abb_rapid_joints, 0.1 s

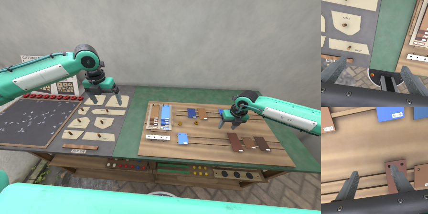R joints 79 63 -93 109 -100 80 48, 531 -341 898, 0 0 -100, 0 -100 0, 64. L joints 91 59 -81 116 95 -99 58, 509 285 1073, 0 0 -100, 0 -100 0, 110. Torso joints 658. Base. Camera 135 6 1449, 69 5 -72, 7 -100 0
T_ROB_R: MoveAbsJ [78.7,62.7,-92.8,109.4,-99.6,79.6,47.6], vmax, fine, tool0;
T_ROB_R: g_MoveTo 64.3;
T_ROB_L: MoveAbsJ [91.2,59.1,-81.0,116.3,95.0,-98.7,57.6], vmax, fine, tool0;
T_ROB_L: g_MoveTo 110.0;
Set_torso [657.6];
Set_base [0.0,0.0,0.0];

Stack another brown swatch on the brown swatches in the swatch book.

T_ROB_R: MoveAbsJ [77.1,67.9,-93.0,110.3,-100.2,77.7,43.5], vmax, fine, tool0;
T_ROB_L: MoveAbsJ [91.2,59.1,-81.0,116.2,95.0,-98.7,57.6], vmax, fine, tool0;
Set_base [0.2,0.2,0.0];
